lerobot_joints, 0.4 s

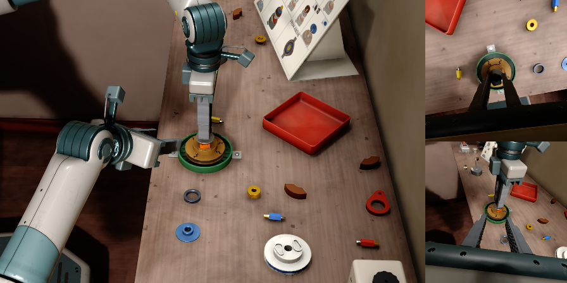R joints 55 70 -35 136 -90 58 8, 520 -206 155, 47 67 -57, 82 -58 0, 46. L joints 101 3 -92 79 -79 91 64, 612 -89 80, 0 0 -100, -21 -98 0, 28. Torso joints 591. Base. Camera 513 -1127 951, 8 75 -66, 99 -11 0
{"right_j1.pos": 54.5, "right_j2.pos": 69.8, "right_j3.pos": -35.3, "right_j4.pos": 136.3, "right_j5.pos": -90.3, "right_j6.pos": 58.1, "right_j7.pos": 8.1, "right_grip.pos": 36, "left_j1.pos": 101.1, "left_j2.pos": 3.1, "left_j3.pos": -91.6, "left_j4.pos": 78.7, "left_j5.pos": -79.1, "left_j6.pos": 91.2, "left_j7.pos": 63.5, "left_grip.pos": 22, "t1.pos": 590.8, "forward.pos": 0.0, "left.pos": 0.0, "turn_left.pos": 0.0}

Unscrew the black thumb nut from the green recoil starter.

{"right_j1.pos": 54.5, "right_j2.pos": 69.8, "right_j3.pos": -35.3, "right_j4.pos": 136.4, "right_j5.pos": -90.4, "right_j6.pos": 58.0, "right_j7.pos": 8.2, "right_grip.pos": 36, "left_j1.pos": 103.7, "left_j2.pos": 3.1, "left_j3.pos": -95.1, "left_j4.pos": 78.7, "left_j5.pos": -75.9, "left_j6.pos": 88.3, "left_j7.pos": 124.2, "left_grip.pos": 0, "t1.pos": 591.0, "forward.pos": 0.1, "left.pos": 0.0, "turn_left.pos": 0.0}
